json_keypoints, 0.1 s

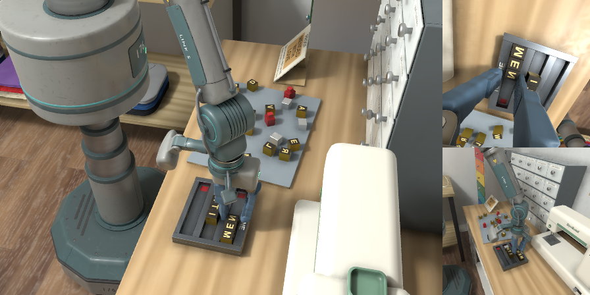R 430 -450 800, 0 0 -100, -99 16 0, 28. Camera 489 -1059 1581, -8 71 -70, 100 9 -2
{"arm": {"points": [430.0, -449.5, 919.8, 453.9, -453.9, 799.9, 406.5, -446.2, 799.8]}}

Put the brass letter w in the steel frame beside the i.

{"arm": {"points": [429.5, -448.6, 940.3, 453.5, -453.2, 820.4, 406.1, -445.5, 820.2]}}
